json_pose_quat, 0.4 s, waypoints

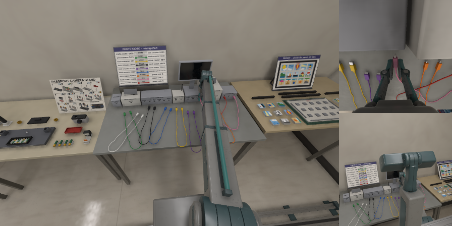R 858 -182 920, 3 0 -100, 1 -100 0, 11. Base. Camera 34 163 1659, 68 -7 -73, -10 -100 0
{"arm": {"position": [0.858, -0.182, 0.920], "rotation": [0.000, 1.000, 0.005, 0.016], "gripper": 0.011}, "base": [0.000, 0.000, 0.000]}

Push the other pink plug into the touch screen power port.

{"arm": {"position": [0.865, -0.175, 0.905], "rotation": [-0.002, 1.000, 0.000, 0.017], "gripper": 0.000}}
